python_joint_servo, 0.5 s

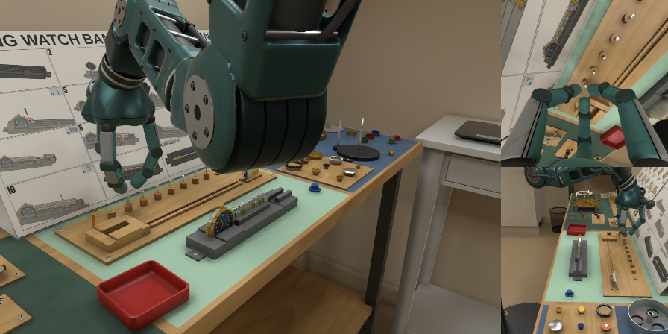R joints 44 15 96 15 -73 157, 419 -286 59, 0 0 -100, -94 35 0, 14, tips 0 -15 152, 13 8 152, -13 8 152. Torso joints 779. Base. Camera 88 206 295, 25 -90 -35, -96 -28 3
arm.servo_j([0.763, 0.256, 1.668, 0.267, -1.278, 2.745])
arm.gripper.move(0.014)
arm.move_thumb(0.000, -0.015, 0.152)
arm.move_index(0.013, 0.008, 0.152)
arm.move_middle(-0.013, 0.008, 0.152)
torso.move(0.779)
base.move(0.000, 0.000, 0.000)

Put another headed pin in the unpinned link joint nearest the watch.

arm.servo_j([0.764, 0.240, 1.588, 0.277, -1.186, 2.716])
arm.move_index(0.014, 0.007, 0.152)
arm.move_middle(-0.013, 0.007, 0.152)
